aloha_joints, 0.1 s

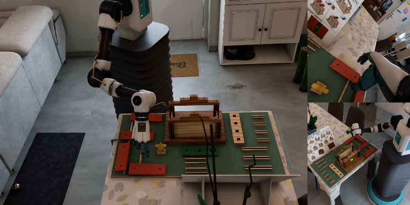R joints 2 40 92 7 -78 59, 410 -548 147, -7 -3 -100, 55 -84 -1, 72, tips 15 3 124, 24 90 125, 7 90 125, -10 40 66, -21 39 60. Torso joints 440. Base. Camera 1051 -1265 1254, -47 59 -66, 83 55 -9
[0.042, 0.699, 1.606, 0.114, -1.361, 1.033, 0.75, 0.015, 0.003, 0.124, 0.024, 0.090, 0.125, 0.007, 0.090, 0.125, -0.010, 0.040, 0.066, -0.021, 0.039, 0.060, 0.440, 0.000, 0.000, 0.000]

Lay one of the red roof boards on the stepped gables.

[0.107, 0.611, 1.372, 0.029, -1.186, 1.026, 0.75, 0.015, 0.003, 0.124, 0.024, 0.090, 0.125, 0.007, 0.091, 0.125, -0.010, 0.040, 0.066, -0.021, 0.039, 0.060, 0.440, 0.000, 0.000, 0.000]
